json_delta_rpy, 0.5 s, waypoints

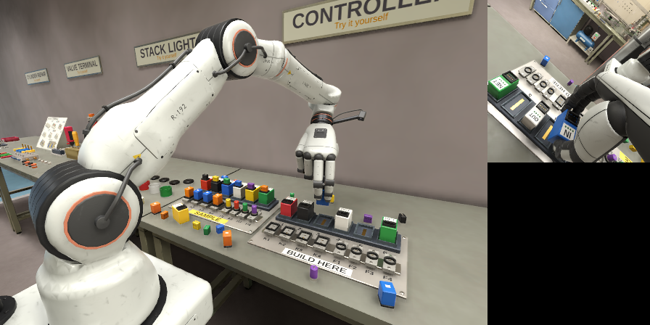R 591 -204 869, 0 -1 -100, -99 -16 0, 51, tips 21 29 176, 34 101 178, 9 101 178, -14 61 79, -31 60 72. Base. Camera -85 -353 1150, 82 51 -28, 52 -85 -4

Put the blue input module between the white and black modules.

{"arm": {"position": {"x": -10.8, "y": -4.8, "z": -43.2}, "rotation": {"roll": 0.0, "pitch": 0.1, "yaw": -11.1}, "grip": 0.27, "thumb": {"thumb_x": 2.2, "thumb_y": 31.1, "thumb_z": -7.2}, "index": {"index_x": -1.7, "index_y": -15.3, "index_z": -3.2}, "middle": {"middle_x": -0.7, "middle_y": -15.6, "middle_z": -4.3}, "ring": {"ring_x": -0.2, "ring_y": 0.4, "ring_z": -0.4}, "little": {"little_x": 0.6, "little_y": -0.1, "little_z": 0.0}}, "base": {"forward": -0.1, "left": 0.1, "turn_left": 0.0}}
